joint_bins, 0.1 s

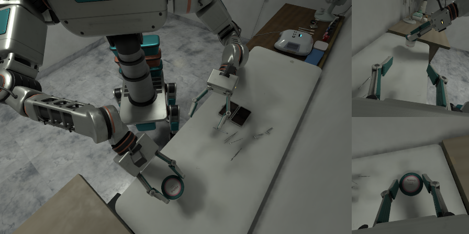R joints 70 4 -75 73 -146 60 4, 690 151 116, 46 55 -70, 76 -65 -1, 70. L joints -19 40 13 136 -131 55 -34, 488 293 142, 74 -53 -41, -59 -81 -1, 100. Torso joints 258. Camera 798 170 627, -57 3 -82, 11 99 -3

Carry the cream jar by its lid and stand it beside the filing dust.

126 127 128 126 128 125 128 99 128 128 128 128 128 128 128 177 128
